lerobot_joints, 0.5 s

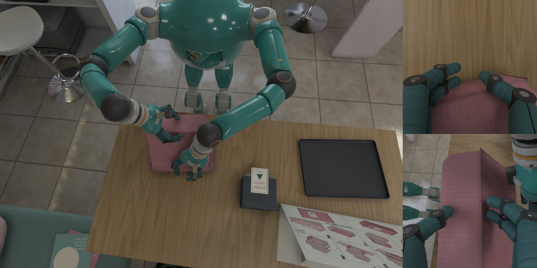R joints 124 55 -57 72 -58 96 -130, 559 -57 204, -17 52 -84, 99 11 -12, 48, tips 0 -33 145, 12 32 147, -12 32 147. L joints 125 41 -76 67 -86 64 -37, 695 -32 85, 35 -38 -86, -9 -92 37, 26, tips 0 22 146, 12 -21 146, -12 -21 147. Torso joints 327. Base. Camera 846 89 891, -36 -8 -93, -8 100 -5
{"right_j1.pos": 123.8, "right_j2.pos": 55.3, "right_j3.pos": -57.0, "right_j4.pos": 72.1, "right_j5.pos": -58.1, "right_j6.pos": 95.6, "right_j7.pos": -130.0, "right_grip.pos": 38, "right_thumb_x.pos": 0.0, "right_thumb_y.pos": -32.9, "right_thumb_z.pos": 145.0, "right_index_x.pos": 11.5, "right_index_y.pos": 31.9, "right_index_z.pos": 146.7, "right_middle_x.pos": -11.5, "right_middle_y.pos": 32.2, "right_middle_z.pos": 146.7, "left_j1.pos": 125.2, "left_j2.pos": 41.1, "left_j3.pos": -76.2, "left_j4.pos": 67.0, "left_j5.pos": -86.2, "left_j6.pos": 63.8, "left_j7.pos": -36.9, "left_grip.pos": 21, "left_thumb_x.pos": 0.0, "left_thumb_y.pos": 22.2, "left_thumb_z.pos": 145.9, "left_index_x.pos": 11.5, "left_index_y.pos": -20.9, "left_index_z.pos": 146.4, "left_middle_x.pos": -11.5, "left_middle_y.pos": -20.7, "left_middle_z.pos": 146.7, "t1.pos": 327.0, "forward.pos": 0.0, "left.pos": 0.0, "turn_left.pos": 0.0}

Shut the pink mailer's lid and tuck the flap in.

{"right_j1.pos": 122.6, "right_j2.pos": 60.3, "right_j3.pos": -57.5, "right_j4.pos": 81.3, "right_j5.pos": -61.1, "right_j6.pos": 88.0, "right_j7.pos": -128.1, "right_grip.pos": 37, "right_thumb_x.pos": 0.0, "right_thumb_y.pos": -32.8, "right_thumb_z.pos": 145.8, "right_index_x.pos": 11.5, "right_index_y.pos": 31.9, "right_index_z.pos": 146.7, "right_middle_x.pos": -11.5, "right_middle_y.pos": 31.2, "right_middle_z.pos": 146.7, "left_j1.pos": 125.1, "left_j2.pos": 42.2, "left_j3.pos": -76.4, "left_j4.pos": 70.1, "left_j5.pos": -86.8, "left_j6.pos": 63.5, "left_j7.pos": -34.7, "left_grip.pos": 23, "left_thumb_x.pos": 0.0, "left_thumb_y.pos": 23.2, "left_thumb_z.pos": 145.9, "left_index_x.pos": 11.5, "left_index_y.pos": -22.9, "left_index_z.pos": 146.4, "left_middle_x.pos": -11.5, "left_middle_y.pos": -22.7, "left_middle_z.pos": 146.7, "t1.pos": 327.4, "forward.pos": 0.0, "left.pos": -0.1, "turn_left.pos": 0.0}
